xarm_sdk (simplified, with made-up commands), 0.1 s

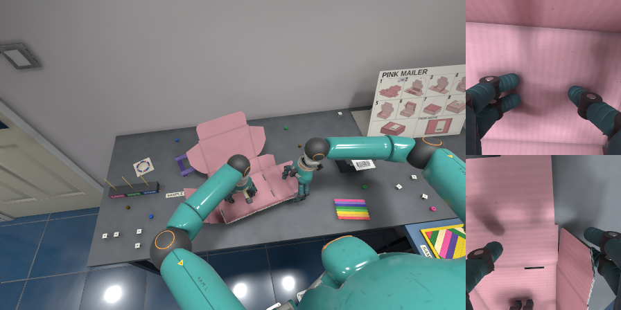R 445 -63 38, 0 20 -98, -100 0 0, 85, tips 0 -52 145, 12 50 147, -12 50 147. L 490 132 19, 0 0 -100, -2 100 0, 50, tips 0 35 145, 12 -33 146, -12 -32 146. Base. Camera 147 251 848, 54 -16 -83, -36 -93 -5
right.set_servo_cartesian([445.4, -62.6, 37.7, 179.7, 11.5, -90.0])
right.set_gripper_position(572)
right.move_thumb(0.0, -52.1, 145.3)
right.move_index(11.5, 49.8, 147.0)
right.move_middle(-11.5, 50.0, 146.7)
left.set_servo_cartesian([489.9, 131.9, 19.0, -179.9, -0.2, -178.6])
left.set_gripper_position(337)
left.move_thumb(0.0, 34.8, 145.3)
left.move_index(11.5, -32.6, 146.0)
left.move_middle(-11.5, -32.1, 145.9)
base.move(0.0, 0.0, 0.0)

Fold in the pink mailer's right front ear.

right.set_servo_cartesian([465.1, -61.5, 41.2, 179.8, 11.5, -89.8])
right.set_gripper_position(573)
right.move_thumb(0.0, -52.2, 145.6)
right.move_index(11.5, 50.1, 147.0)
right.move_middle(-11.5, 50.4, 146.7)
left.set_servo_cartesian([489.7, 133.7, 9.4, -180.1, -0.4, -178.6])
left.move_thumb(0.0, 34.3, 145.5)
left.move_index(11.5, -33.8, 146.2)
left.move_middle(-11.5, -32.9, 146.3)
base.move(0.3, 0.0, 0.0)
